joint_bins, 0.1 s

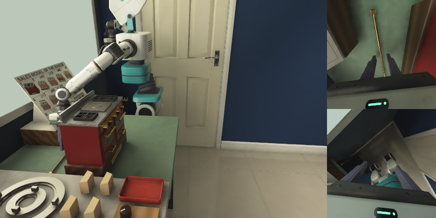R joints 122 39 -88 135 123 -88 141, 250 -120 300, 0 0 -100, -71 -71 0, 104. L joints 55 101 -93 76 -88 51 -108, 218 757 31, -2 24 -97, -100 -7 1, 38. Torso joints 359. Base. Camera -342 1577 592, 11 -92 -38, -99 -11 -1

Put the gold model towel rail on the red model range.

128 128 128 128 128 128 128 208 127 127 126 127 129 126 127 75 128 128 128 128
